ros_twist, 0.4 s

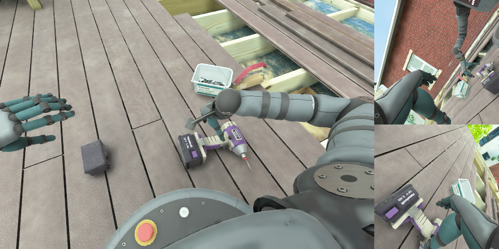R 377 -255 136, -22 -19 -96, 97 0 -22, 96, tips 12 -11 123, 21 100 126, 4 105 125, -12 105 121, -28 103 103. L 439 151 323, 38 -66 -64, 11 72 -68, 96, tips 15 9 124, 21 -102 125, 4 -102 126, -13 -103 122, -28 -102 104. Head -25 56. Camera 116 -28 652, 50 -24 -83, -42 -91 0

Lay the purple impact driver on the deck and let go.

finished: true
